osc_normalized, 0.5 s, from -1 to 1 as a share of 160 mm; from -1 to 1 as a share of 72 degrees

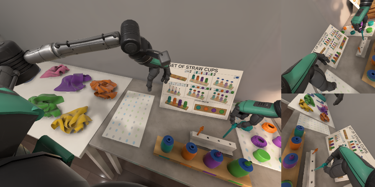R 487 -186 201, 0 0 -100, 38 92 0, 0, tips 15 36 124, 16 57 125, 7 44 67, -10 42 60, -21 40 54. L 430 148 326, 1 -1 -100, -92 39 -1, 68, tips 15 -5 125, 24 -88 125, 6 -88 125, -10 -40 66, -21 -39 60. Base. Head 28 42. Camera 81 39 613, 64 34 -69, 46 -89 -1

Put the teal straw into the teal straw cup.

[0.000, 0.002, 0.000, 0.000, 0.000, 0.000, 0.99, 0.000, 0.000, 0.000, 0.000, 0.000, 0.000, 0.000, 0.000, 0.000, 0.000, 0.000, 0.000, 0.000, 0.000, 0.000, 0.000, 0.000, 0.000, 0.000, 0.000, 0.000, -0.41, 0.000, 0.000, 0.000, 0.000, 0.000, 0.000, 0.000, 0.000, 0.000, 0.000, 0.000, 0.000, 0.000, 0.000, 0.000, -0.026, -0.250, 0.084, 0.000, 0.000]
